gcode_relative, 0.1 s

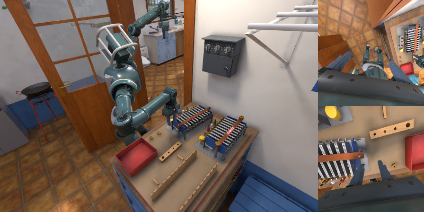R 320 -374 1054, 0 0 -100, -83 -56 0, 41. L 396 131 1448, 0 0 -100, 0 -100 0, 110. Base. Camera 193 -1086 1683, 7 82 -57, 99 -14 -9

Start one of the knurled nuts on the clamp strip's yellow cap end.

T1 G91 G1 X-14.6 Y-5.3 Z-4.9 A0.2 B0.0 C8.3 S40.5
